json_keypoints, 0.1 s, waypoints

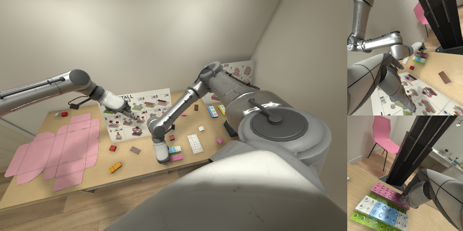R 320 -127 45, -4 -9 -100, -92 38 1, 0, tips 17 43 134, 18 56 136, 7 47 74, -11 45 66. L 564 -28 253, 13 -15 -98, 74 67 -1, 73, tips 9 10 133, 16 -111 135, 7 -47 80, -11 -44 72. Base. Head -33 52. Camera 120 -41 734, 51 -33 -79, -54 -84 0
{"right": {"points": [325.1, -116.9, 164.7, 329.2, -131.1, 45.2, 310.7, -123.4, 45.3], "thumb": [17.4, 43.2, 133.8], "index": [18.5, 55.8, 135.8], "middle": [7.1, 47.4, 74.1], "ring": [-11.2, 44.6, 65.8]}, "left": {"points": [548.8, -10.1, 370.9, 598.6, 3.2, 252.9, 529.3, -59.1, 253.5], "thumb": [8.7, 10.4, 132.9], "index": [16.4, -110.9, 134.7], "middle": [7.0, -47.2, 79.7], "ring": [-10.8, -43.5, 71.6]}, "base": [0.0, 0.0, 0.000], "head": [-0.569, 0.912]}

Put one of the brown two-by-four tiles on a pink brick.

{"right": {"points": [323.6, -118.4, 182.5, 329.2, -133.1, 63.1, 310.7, -125.5, 63.0], "thumb": [18.1, 47.1, 132.6], "index": [18.5, 52.7, 134.5], "middle": [7.1, 47.4, 74.0], "ring": [-11.2, 44.6, 65.7]}, "left": {"points": [545.3, -9.9, 362.8, 588.7, 2.4, 244.6, 532.2, -54.9, 245.2], "thumb": [10.8, -0.3, 134.0], "index": [16.4, -101.7, 135.8], "middle": [7.0, -46.5, 79.4], "ring": [-10.8, -43.2, 71.9]}, "base": [0.1, -0.3, 0.001], "head": [-0.566, 0.912]}
